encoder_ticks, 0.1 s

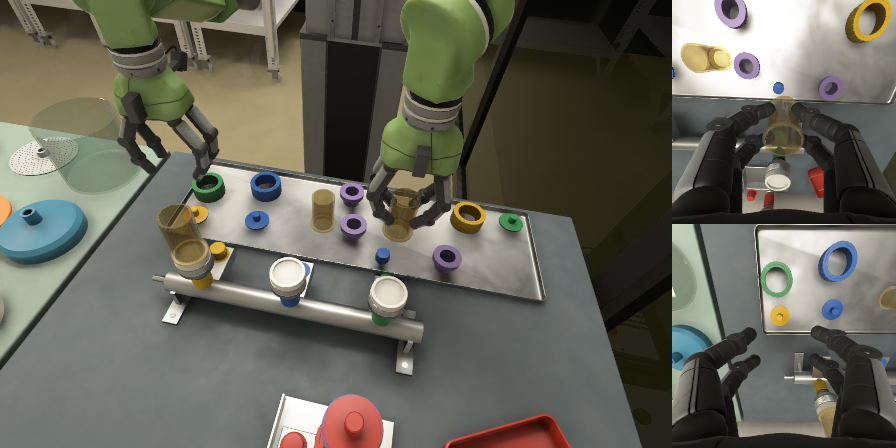R joints 0 -22 67 67 120 147 29, 459 -198 147, 0 0 -100, -2 100 0, 60, tips 19 -38 147, 18 38 147, -18 38 147, -18 -38 147. L joints -6 -15 63 63 121 146 38, 484 153 147, 0 0 -100, -1 100 0, 16, tips 19 15 147, 18 -17 146, -18 -18 146, -18 17 146. Torso joints 839. Base. Camera 846 106 518, -64 -9 -76, -18 98 4
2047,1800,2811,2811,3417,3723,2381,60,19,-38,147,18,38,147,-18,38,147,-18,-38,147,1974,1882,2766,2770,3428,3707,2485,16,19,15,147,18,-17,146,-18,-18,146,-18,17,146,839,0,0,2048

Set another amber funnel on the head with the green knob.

2048,1797,2812,2812,3417,3724,2381,60,19,-38,147,18,38,147,-18,38,147,-18,-38,147,1978,2033,2748,2650,3410,3729,2463,2,19,4,143,18,-2,140,-18,-2,140,-18,3,141,839,0,0,2048
